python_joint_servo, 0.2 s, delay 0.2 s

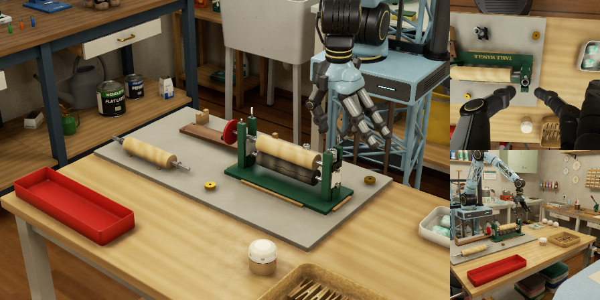R joints -8 22 17 106 -8 53 -59, 632 225 218, 0 0 -100, 5 100 0, 36, tips 0 -30 176, 30 122 159, 0 29 178, -30 122 159. Torso joints 491. Base. Camera 1923 916 936, -69 -55 -47, -61 79 -2
arm.servo_j([-0.141, 0.385, 0.290, 1.849, -0.137, 0.929, -1.023])
arm.gripper.move(0.036)
arm.move_thumb(0.000, -0.030, 0.176)
arm.move_index(0.030, 0.122, 0.159)
arm.move_middle(0.000, 0.029, 0.178)
arm.move_ring(-0.030, 0.122, 0.159)
torso.move(0.491)
base.move(0.000, 0.000, 0.000)

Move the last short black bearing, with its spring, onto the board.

arm.servo_j([-0.150, 0.436, 0.281, 1.885, -0.159, 0.843, -1.005])
arm.move_index(0.030, 0.125, 0.156)
arm.move_middle(0.000, 0.028, 0.178)
arm.move_ring(-0.030, 0.126, 0.156)
